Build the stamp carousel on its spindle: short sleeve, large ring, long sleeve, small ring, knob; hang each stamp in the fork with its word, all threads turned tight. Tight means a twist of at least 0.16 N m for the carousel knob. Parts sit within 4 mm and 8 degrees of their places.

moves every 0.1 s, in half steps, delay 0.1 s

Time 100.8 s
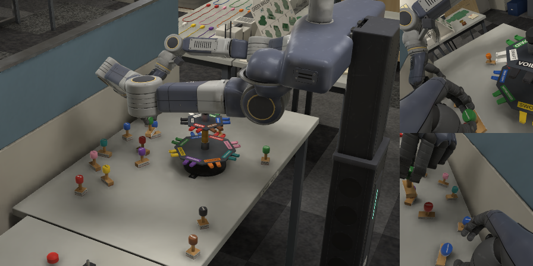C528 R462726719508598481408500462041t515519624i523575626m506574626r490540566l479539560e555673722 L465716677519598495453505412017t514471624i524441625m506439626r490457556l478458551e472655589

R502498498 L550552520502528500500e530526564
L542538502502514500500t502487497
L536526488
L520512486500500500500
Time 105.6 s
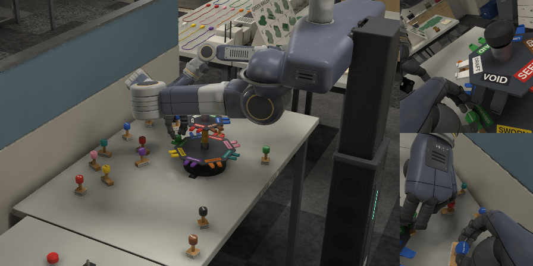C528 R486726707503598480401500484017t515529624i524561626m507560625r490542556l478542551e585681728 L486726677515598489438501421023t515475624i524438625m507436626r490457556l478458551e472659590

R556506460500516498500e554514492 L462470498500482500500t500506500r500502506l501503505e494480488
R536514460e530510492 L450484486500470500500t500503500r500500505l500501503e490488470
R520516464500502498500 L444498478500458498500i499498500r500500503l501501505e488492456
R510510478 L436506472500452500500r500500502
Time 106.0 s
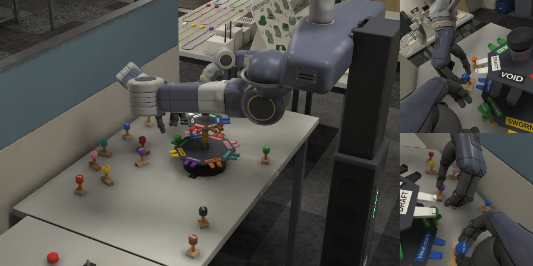C528 R497728699501598480400500494017t515529624i524561626m507560625r490542556l478542551e598685726 L476721676517598492454501411041t515481624i524426625m507425626r490459561l478460555e471654587

L432504470500448500500r500500502l501501504
L430504470500446500500r500500502
R500498498 L430504470500446500500r500500502e494486458
L430504470500448500500e496480466
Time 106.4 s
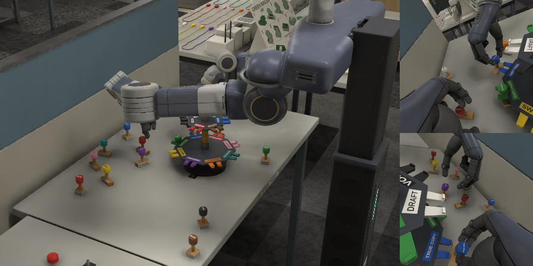C528 R498729697502598480400501494017t515529624i524561626m507560625r490542556l478542551e599686725 L461722670519598499492500400041t515481624i523426625m507425626r490459564l479461559e469653575

L432506470500448500500r500501501e498476472
L432506470500446500500r500501501e498472480
L432504472500446500500e500468490
L432504472500446500500e500468500
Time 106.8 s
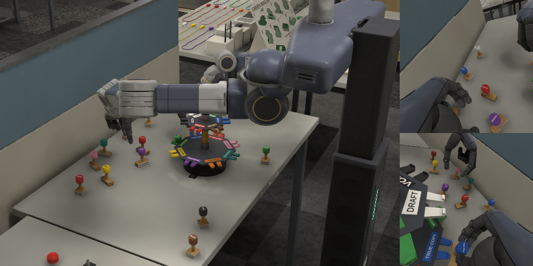C528 R498729697502598480400501494017t515529624i524561626m507560625r490542556l478542551e599686725 L445724664519598507532500405041t515481624i523426625m507425626r490460566l479461560e468647568

L432504472500446500500e502464508
L432506470500446500500e504456522
L434504472500446500500e506458530
L436502474500448500500e504476530
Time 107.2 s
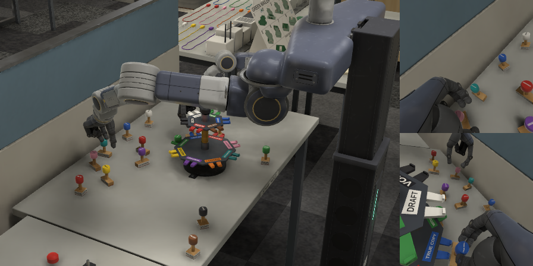C528 R498729697502598480400501494017t515529624i524561626m507560625r490542556l478542551e599686725 L430725658515598514567500426041t515481624i523426625m507425626r490460566l479461560e469638569

L440504476500452500500e504488528
L454502480500464500500e502496522
L470500486500476500500e502500512
Rt502513497i498492497m499494498r500501500 L488500492500486500500e500504508
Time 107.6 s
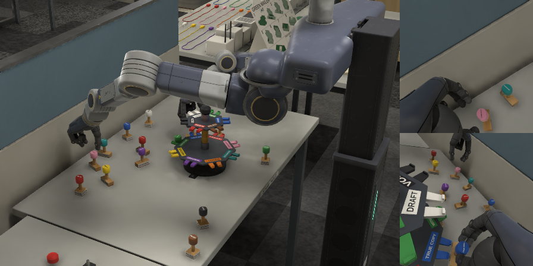C528 R498729697502598480400501494017t515529624i524561626m507560625r490542556l478542551e599686725 L418726654510598518587500450041t515481624i523426625m507425626r490460566l479461560e470634574

hold
hold
hold
hold
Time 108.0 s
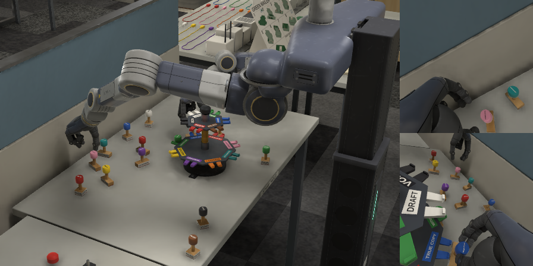C528 R498729697502598480400501494017t515528624i523560625m506559625r490543556l478542551e599686725 L417726654510598518589500454041t515481624i523426625m507425626r490460566l479461560e470634575

hold
R502500500 L504500500
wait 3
R502498490502496500500 L508522510t500495500i500505500m500506500e496530506
R504498482504492502500 L514544520e494552514
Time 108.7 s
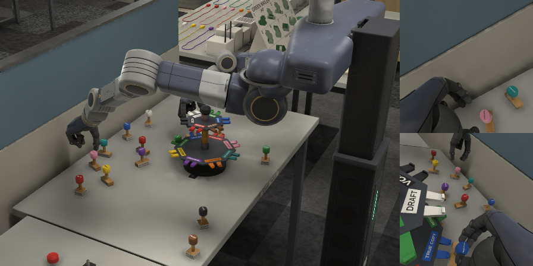C528 R498729697502598480400501494017t515528624i523560625m506559625r490543556l478542551e599686725 L417727654509598518589500454041t515481624i523426625m507425626r490460566l479461560e469636576

R508500476 L516548522t500495500i500505500m500506500e496554514
R510500474502498500500 L512536520t500495500i500505500m500506500e498546514
R510500472 L508520510t500496500i500505500m500506500
R510500474 L506506502t500495500i500505500m500506500
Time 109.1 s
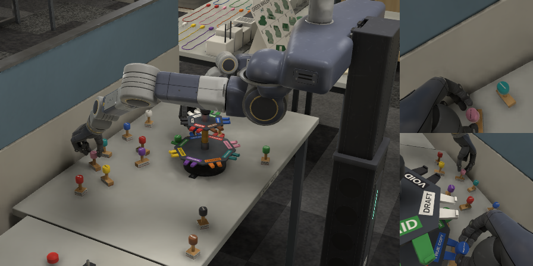C528 R499729693502598482400500490017t515528624i523560625m506559625r490543556l478542551e599686725 L419736658510598518589499454028t515475625i523432625m507433626r490460566l479461560e469644578

R510504482500502500500 Lt500495500i500505500m500506500
R510506490500504500500t500514497m500495498 Lt500495500i500505500m500506500
R506506494 L502498498t500500499i500505500m499501499
R502504494 Lt500494498i500502499m499504498
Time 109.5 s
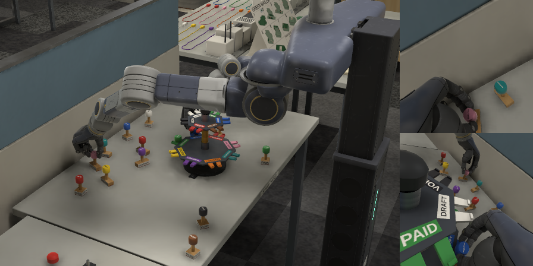C528 R501730689502598482400500492017t515528625i523560625m506560626r490543556l478542551e601688723 L420737659510598518589500454019t515472625i524438626m507438627r490460566l479461560e469645578

Lt501488497i499503498m499505497r500500498l500499498
Lm500505498r500500497l501500497
Lr500500497l501500497
L502494498r500500497l501500497
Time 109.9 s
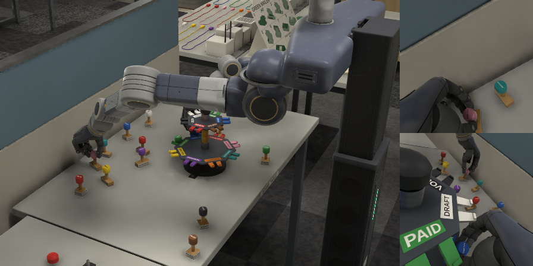C528 R501731689502598482400500492017t515528625i523560625m506560626r490543556l478542551e600688723 L420737659510598518589500454017t515471624i523438625m506439626r490460564l479461558e469645578

L502478498t500491498r500500497e498502488
L502458498r500500497l500500498e498494478
L502452498r500500497l500500498e498494476
L502458498e498494486
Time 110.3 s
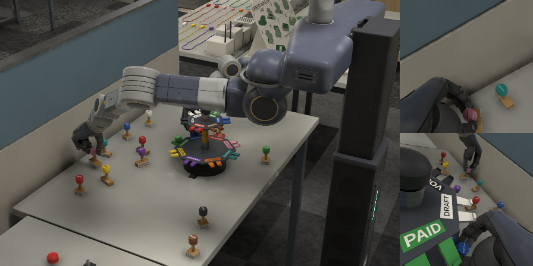C528 R501731689502598482400500492017t515528625i523560625m506560626r490543556l478542551e600688723 L420732659510598518589500454018t515471624i523438625m506439626r490460560l479461555e469643576

L502476498r500499498l500499498
hold
hold
Lr500499499l500499499
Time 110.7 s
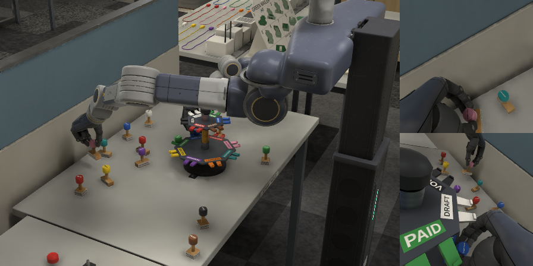C528 R501731689502598482400500492017t514528625i523560625m506560626r490543556l478542551e600688724 L420727659510598518589500454018t515471625i523438625m506439626r490459558l479460552e469642573

Rt501510497i499495498m500496498 L504496498502502500500
R502496498t500503499i500498499m500499499 L508478498502510500500
R502494498t500499500i500501500m500501500 L514458500500520500500r499499499l500499499
R502494498t500498500i500502500m500502500 L518434502500534500500
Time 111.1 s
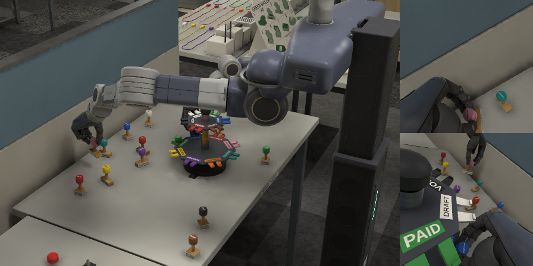C528 R501730689502598482400500492018t514527625i524561625m506560625r490543556l478542551e600688724 L421724659511598518586500449018t515471625i523438625m506439626r490458557l478459551e468642572

R502490500t500497500i500503500m500503500 L524414502500546500500e500502462
R500476508t500496500i500504500m500504500 L528402502500550500500t500490497i500504499r500499499e500500472
R502462516500498500500t500491500i500512500m500513500r500498503l500500503 L530398504500552500500t500488497i500505499m500506498e500500486
R506462526496492500500t501494500r500497504l500499503 L530400504500554500500t500487496m500507497r500499500e500496500
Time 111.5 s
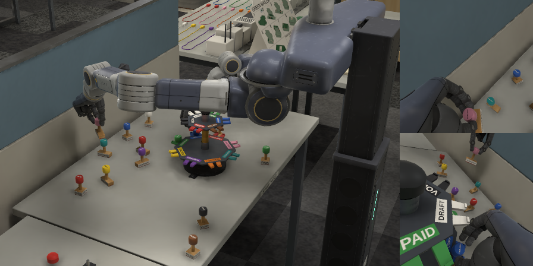C528 R501727690502598482400500492027t514523625i524565625m506565626r490543556l478542551e600687724 L426705660516598513565500424017t515471624i524438625m506438626r490457556l478458551e469641564

R510472536494484502500r500499505l501498506 L530402506500554500500i499506498e500492516
R518490542490472504500r500499503l500499504 L536408506500554500500e500488526
R526504546486464504500l500500503 L544418508502554500500e500486532
R530512552484458504500r500500502l500500502 L556434508502554500500
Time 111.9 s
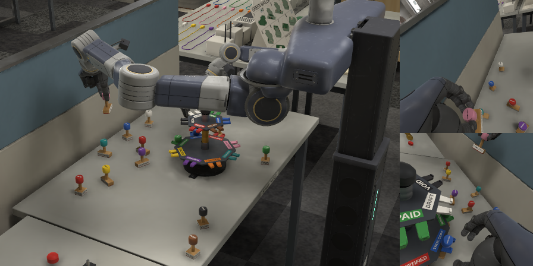C528 R503722698504597477403498476042t515518625i524575625m506575625r490541562l478540557e603683726 L433684661520598506529500404017t515471624i524439625m507439626r490457556l478458551e469638565

R530514556482452504500t500501500r500500502 L570452510500554500500
R530514556482448504500r500500502 L584472511498552500500
R530514556482448502500r500500502l501500501 L594488513500552500500
R528514552482450500500r500500502 L602496515500552500500e502502526
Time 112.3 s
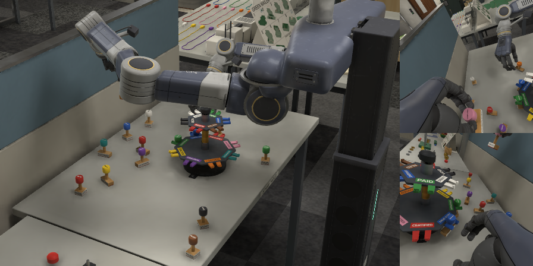C528 R510726710512593466418490444041t515519625i524575625m506575625r490540564l478540558e600684726 L449675663520598498489500401017t515471624i524439625m507439626r490457556l478458551e469637571

R526512548484454498500r500500502l500499501 L604498515500552498500e502502536
R520508536488466498500 L606498513500552498500e502506542
R514504524492478498500 L604500513500552500500e504508546
R508502510498488498500 L606500513500552500500e508504548
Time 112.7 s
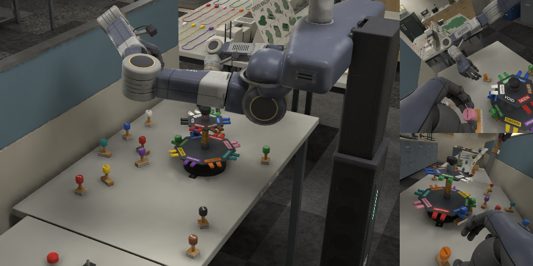C528 R515728720523589461438482424041t515519625i524575625m506575625r490540566l478539560e586680729 L472675667518598490450500413017t515471624i524439625m507439626r490457556l478458551e469637577

L606498513500552498500e510506558
L606498513500552500500e514506562
L606500513500552500500e520502566
Re494498502 L606500513500552500500e524502570
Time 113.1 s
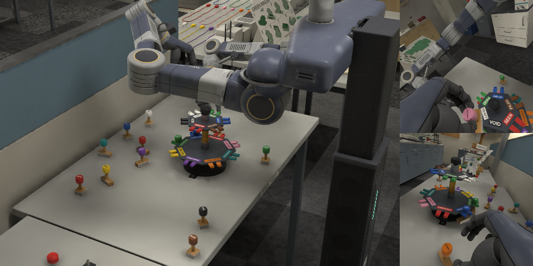C528 R516728721525589461440483422041t515519625i524575625m506575625r490540566l478539560e583679729 L495675670512598484420500440017t515471624i524439625m507439626r490457556l478458551e471638588

L604498513500552498500e530502576
L604500513500552498500t502487496e536506576
L600506511500552500500e544504580
R502498498 L592518509500552500500
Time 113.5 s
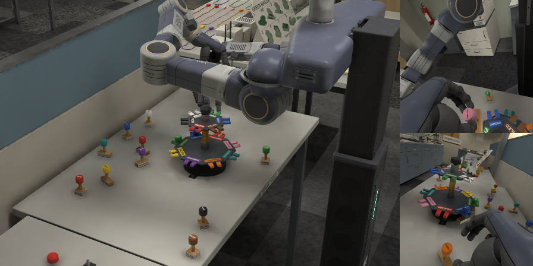C528 R516728721525589461440483422041t515519625i524575625m506575625r490540566l478539560e583678729 L518675673506598480403501476017t515470624i524439625m507439626r490457556l478458551e478639604

L580534508500552500500
L564552506500552500500t500491498i499504499m500505498
L552570502500552498500e554530560
L542584500502552498500e552534552
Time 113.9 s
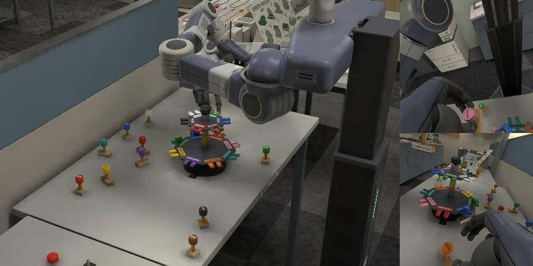C528 R516728721525589461440483422041t515519625i524575625m506575625r490540566l478539560e583678729 L534685675497598479401501516017t515471624i524438625m507439626r490457556l478458551e489642620

L534594500502552500500t501490498e558538550
L532598500500552500500t501488497i499505499m499506498e564544544
L532596500500552500500e570542542
L532592500502550500500t501486496i499506498m499507497e572536540
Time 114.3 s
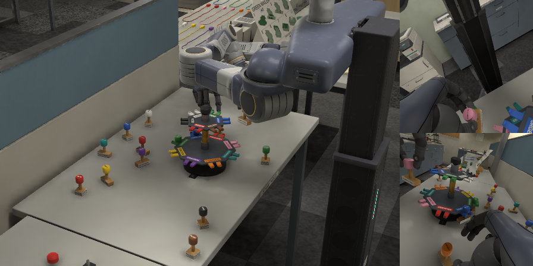C528 R516728721525589461440483422041t515519625i524575625m506575625r490540566l478539560e583678729 L542708676489598482418502558017t515471624i524438625m506439626r490457556l478458551e505653633

L526586498502546500500e568534532
L512574496502536500500e554530522
L500560494502528500500t501489497i499505499m500506498
L484544490502516500500t500490498i499504499
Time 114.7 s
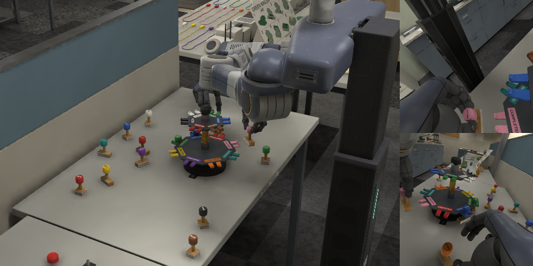C528 R516728721525589461440483422041t515519625i524575625m506575625r490540566l478539560e583679729 L545724677485598486436501577017t515470624i524439625m506439626r490457556l478458551e515658637

L474528488t500491498m500505498
L480512490
L494502494500500500500
hold
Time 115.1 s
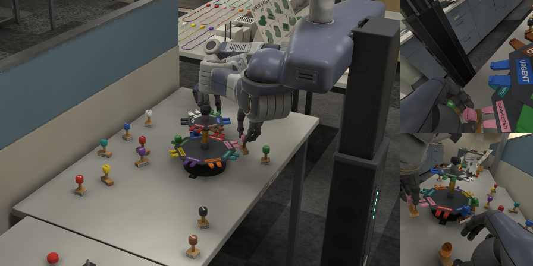C528 R516728721525589461440483422041t515519625i524575625m506575625r490540566l478539560e583678729 L541729675484598487440501580017t515471624i524438625m506439626r490457556l478458551e515662636

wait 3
R500498496
L500498496
R500498496 L500498496
hold
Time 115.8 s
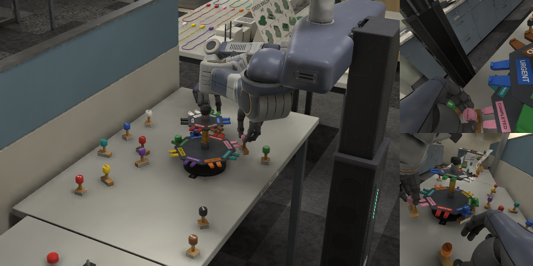C528 R516728721525589461440483422041t515519625i524575625m506575625r490540566l478539560e583678729 L541729675484598487440501580017t515471624i524438625m506439626r490457556l478458551e515662636

hold
hold
R512516482t500506500i500495500m500495500 L490498494502498500500
R524534468 L478496490502494500500
R526540466t500505500i500495500m500495500 L474498490
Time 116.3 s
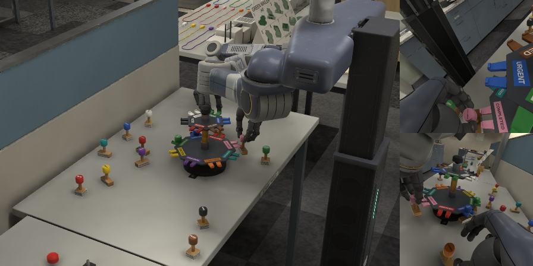C528 R517731719525589461440483422035t515522625i524572625m506572626r490540566l478539560e584680729 L539729675484598487439501579017t515471624i524438625m506439626r490457556l478458551e514662636

R522534472t500505500i500495500m500495500 L474500490
R512520484t500505500i500495500m500495500 L476502490
Rt500505500i500495500m500494500 L478502490
Rt500505500i500495500m500494500 L486504492
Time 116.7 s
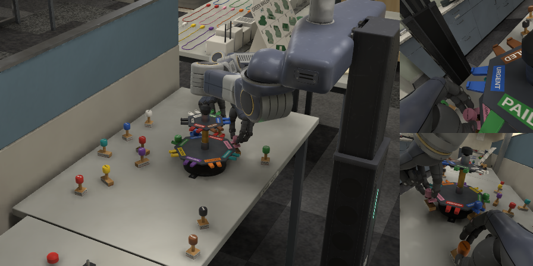C528 R521737714525589461440483422022t515528625i524566625m506566626r490540566l478539560e590685726 L533730673484598487438501578017t515471624i524438625m506439626r490457556l478458551e509662633

Rt499500500i500495500m500497500 L492506494
Rt500503499i500499500m500498499
Rt500509497i499498499m500497498r500500499l501501499 L500502496
Rt501512497i499498499m500496498r500500497l501501497
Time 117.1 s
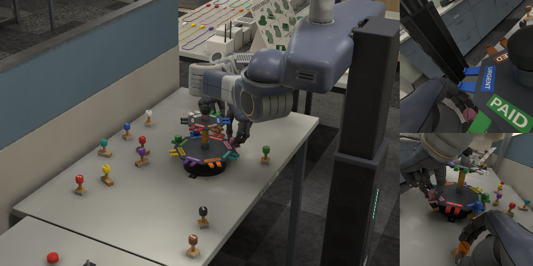C528 R521737714525589461440483422020t515529625i524563626m506563626r490540566l478539560e590685726 L532730673484598487438501578017t515471624i524438625m506439626r490457556l478458551e508662632

Ri499497498
Ri499495499m500494498r500500497l501500497
R502494496r500500497
R502478496r500500497l500500498
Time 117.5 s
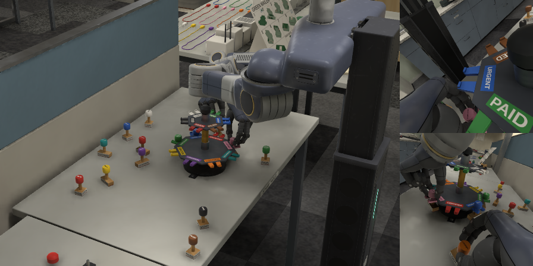C528 R521737714525589461440483422018t515530624i523563626m506564625r490540562l479540556e590685726 L532731673484598487438501578017t515471624i524438625m506439626r490457556l478458551e507662632

R502460498e504482510
R502452498t501511497r500500497l500500498e504480512
R502458498l500501498e502484510
R500474498i500495498r500501497l500501498
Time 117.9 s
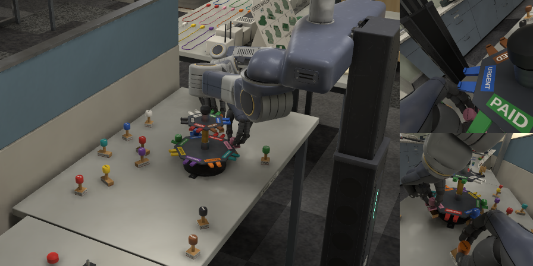C528 R521729714525589461440483422018t515530624i523563626m506564625r491540559l479540554e591682727 L532731673484598487438501578017t515471624i524438625m506439626r490457556l478458551e508662632

Rl500501498
Rt501512497r499501499
Rr499501499l500501499
Rm499494498
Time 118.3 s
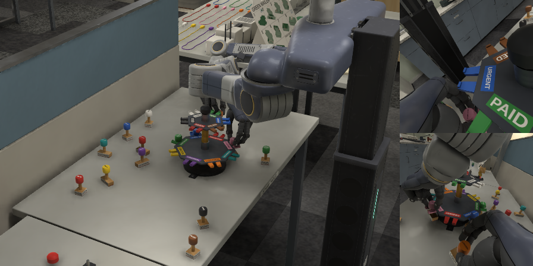C528 R521727714525589461440483422018t515531624i524563625m507564625r490541557l478541551e591681728 L532731673484598487438501579017t515471624i524438625m506439626r490457556l478458551e507662632

Rr500502499
hold
hold
hold
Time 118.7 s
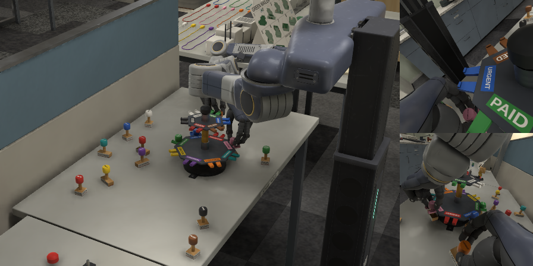C528 R521727714525589461440483422017t516531624i524563625m506564626r490543556l478542551e591681728 L532731673484598487438501579017t515471624i524438625m506439626r490457556l478458551e507662632

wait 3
L500496496t499494498i499503499m500503499
L500494496t500499500i500501500m500501500
L500492498t500501500i500499500m500499500
L502490498t501502500i500497500m500497500
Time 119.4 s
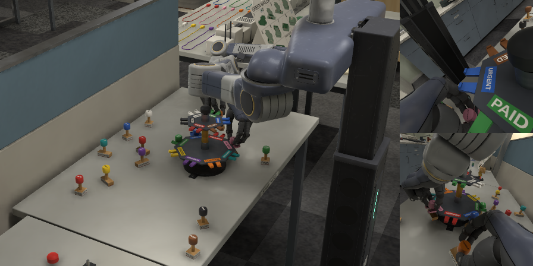C528 R521727714525589461440483422017t516531624i524563625m506564626r490543556l478542551e591681728 L532730672484598487438501579019t515472625i524438625m506438626r490457556l478458551e507662632

L510476502t500503500i500496500m500496500
L520460506t500505500i500494500m500493500r500501501l500500501e510476510
L538460512t500508500i500490500m500489500r500502503l500502504
L548466514500496502500t500506500r500503504l500501503
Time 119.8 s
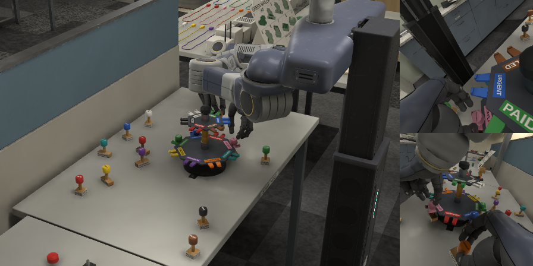C528 R521727714525589461440483422017t516531624i524563625m506564626r490543556l478542551e591681728 L535724674484598487438500579029t515476625i524432625m506432626r490458557l478458551e508659633

L534460508500488502500r500501506l501502505
L510448500500478500500l501500503
R500498496 L484428492498466500500r500501503l500500503e458470482
R502496494500498500500 L464410486498456502500r500500502l500500502e440462470
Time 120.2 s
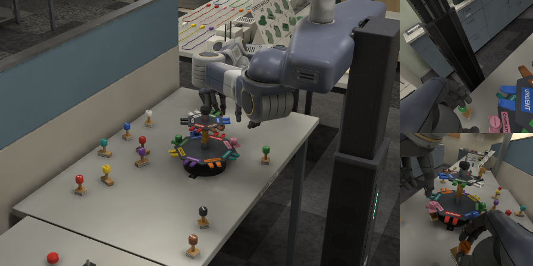C528 R521727714525589461440483422017t516531624i524563625m506564626r490543556l478542551e591681728 L540714676485598485429500570041t515481625i524426625m506425626r490459563l478460557e509656635

R516486484500490500500 L456400482498450502500r500500502e430458456
R534474468500482500500e504498504 L452402480496446502500r500500502e434460452
R556460450500472500500e528496502 L442416478496446502500l501500501e436466446
R572448436500462500500e536486506 L430434474496446502500e436474436
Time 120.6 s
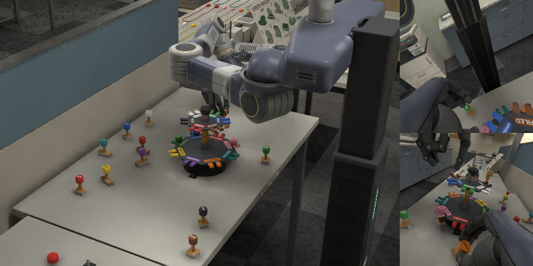C528 R526723710529589464448483416017t516531624i524563625m506564626r490543556l478542551e593681728 L530693672491597478408500538041t515481625i524426625m506425626r490460565l478460558e495647625

R576446426502458500500t501512496i498495498m500493497e532458518 L414458467496444500500e434486426
R575450416502454500500e524442522 L402476463496444500500l500501501e440494420
R565460400500452500500e504460514 L392490459494446500500e449500418
R553472390498452500500i499495499e480464514 L388498457496446500500e457502418
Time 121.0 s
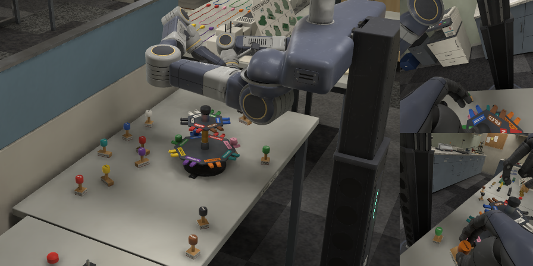C528 R543712694538589477479484404017t516531624i523563625m506563625r490543556l478542551e601673731 L510685665501596473400500497041t515481625i524426625m506425626r490460566l479461560e480643609

R539486380498454500500e448476512 L388500457496446500500e463504418
R525494374500454498500e418500503 L388500457496446498500e474502424
R505498372500454500500e380512491 L388500457496446498500
R487500374498454500500e352516473 L386500455496446500500
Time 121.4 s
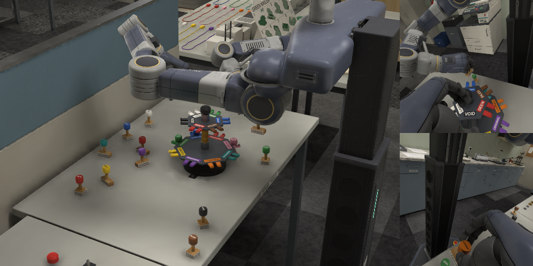C528 R550710668544589492514484402017t516531624i523563625m506563625r490543556l478542551e591669733 L486685657514595473410501456041t515481625i524426625m506425626r490460566l479461560e472643590

R467504378498454500500e332512449 L386500455496446500500
R451510384500456500500e328508423 L388500455498446498500
R437524396500456502500e341506399 L390500455498446498500
R427538410498454502500e361504381 L392504457498448498500
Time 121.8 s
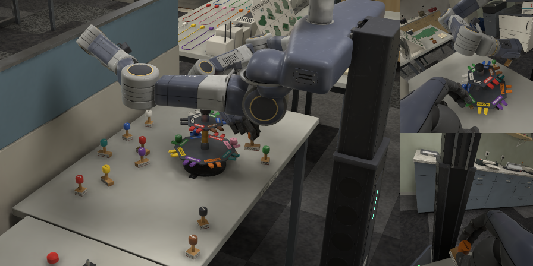C528 R541712643545589507547484413017t516531624i523563625m506563625r490543556l478542551e555671722 L461685648526594479436501423041t515481625i524426625m506425626r490460566l479461560e469643577

R422548428498456502500t500513497e389504375 L402516461498448498500
R424552446498460502500e415500379 L416534465498446498500
R436548468498468502500 L432558472498446498500
R452542490500478502500 L444578476498446496500
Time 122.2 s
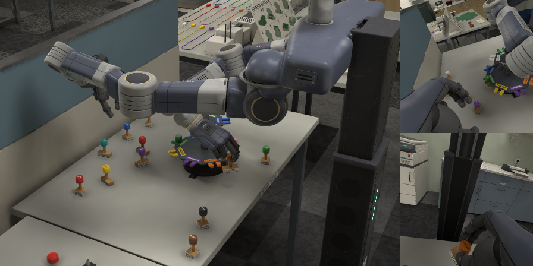C528 R524722629540589520572483433017t515531625i523563625m506563625r490543556l478542551e530672696 L439691640535593490472500404041t515481625i524426625m506425626r490460566l479461560e468645570

R468534512500488502500 L456594482500446496500
R482526526500494502500 L464604484500446498500e508554452
R494514522 L470604486500448498500e512550456
L472596486500452498500e514550468
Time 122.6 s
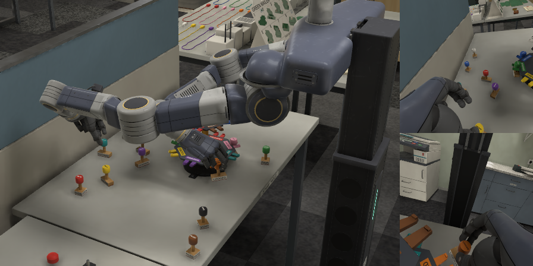C528 R517729632538589524577483439017t515531625i523563625m506563625r490543556l478542551e526673687 L429712636539592505513500401041t515481625i524426625m506425626r490460566l479461560e469656560

L480574490500462500500e510540480
L488548494500474500500
L494522496
L502506500
